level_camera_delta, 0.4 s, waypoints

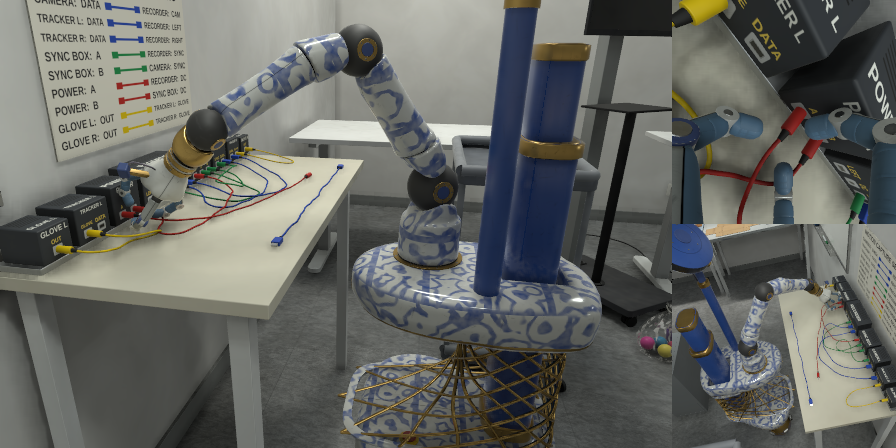R -400 324 930, -67 71 19, -10 -35 93, 44, tips 0 -28 133, 24 14 133, -30 16 132. Base. Camera 1156, 0 35 94, 100 -1 0

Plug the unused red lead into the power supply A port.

R525472499500506500497t500500501i500500500m505497501 B500500500
